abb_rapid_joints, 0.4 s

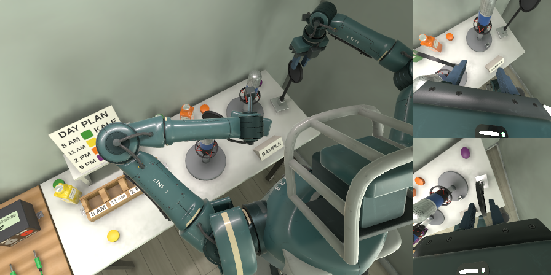R joints 109 37 -102 75 -75 93 34, 548 -230 273, 0 1 -100, 6 -100 -1, 31. L joints 117 35 -94 135 -99 70 75, 363 31 293, 47 -31 -83, -52 -85 2, 68. Torso joints 344. Base. Camera 3 292 1040, 41 -14 -90, -28 -96 2
T_ROB_R: MoveAbsJ [108.9,36.6,-102.2,75.3,-75.0,92.8,34.3], vmax, fine, tool0;
T_ROB_R: g_MoveTo 30.9;
T_ROB_L: MoveAbsJ [116.5,35.5,-94.4,135.5,-99.4,69.9,74.7], vmax, fine, tool0;
T_ROB_L: g_MoveTo 68.1;
Set_torso [344.4];
Set_base [0.0,0.0,0.0];

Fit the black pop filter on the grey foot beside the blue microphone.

T_ROB_R: MoveAbsJ [107.1,37.1,-102.6,76.4,-76.1,90.7,34.8], vmax, fine, tool0;
